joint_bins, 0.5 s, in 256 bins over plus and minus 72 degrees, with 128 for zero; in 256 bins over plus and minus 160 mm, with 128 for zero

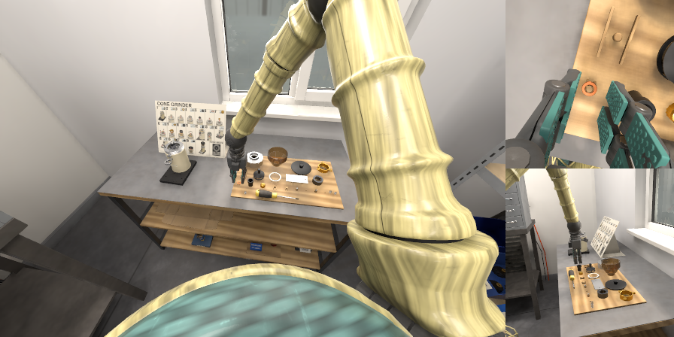R joints 133 6 19 111 -37 -29 66, 684 -98 58, 1 1 -100, -39 -92 -1, 31. Torso joints 614. Camera 129 -21 666, 69 -18 -70, -26 -97 0

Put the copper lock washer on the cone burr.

124 126 126 127 128 132 128 71 128
